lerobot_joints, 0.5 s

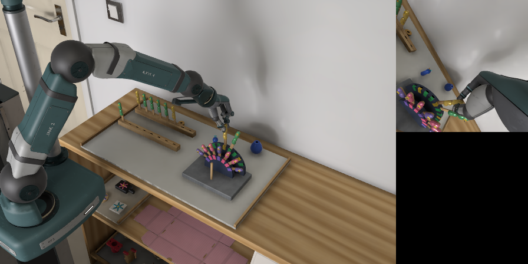R joints -67 26 98 15 -32, 306 575 202, 35 1 -93, -5 100 0, 1, tips 15 34 124, 16 57 126, 7 43 73. Torso joints 596. Base. Camera 896 -406 1075, -46 64 -62, 82 58 0
{"j1.pos": -67.3, "j2.pos": 26.1, "j3.pos": 97.6, "j4.pos": 14.9, "j5.pos": -32.4, "grip.pos": 1, "thumb_x.pos": 15.0, "thumb_y.pos": 34.2, "thumb_z.pos": 124.3, "index_x.pos": 15.8, "index_y.pos": 57.0, "index_z.pos": 126.0, "middle_x.pos": 6.5, "middle_y.pos": 43.2, "middle_z.pos": 72.7, "t1.pos": 596.0, "forward.pos": 0.0, "left.pos": 0.0, "turn_left.pos": 0.0}

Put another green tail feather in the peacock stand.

{"j1.pos": -67.3, "j2.pos": 26.0, "j3.pos": 97.6, "j4.pos": 14.9, "j5.pos": -32.4, "grip.pos": 14, "thumb_x.pos": 14.9, "thumb_y.pos": 27.9, "thumb_z.pos": 124.4, "index_x.pos": 14.8, "index_y.pos": 66.8, "index_z.pos": 125.2, "middle_x.pos": 6.4, "middle_y.pos": 44.0, "middle_z.pos": 73.1, "t1.pos": 596.0, "forward.pos": -0.1, "left.pos": 0.0, "turn_left.pos": 0.0}
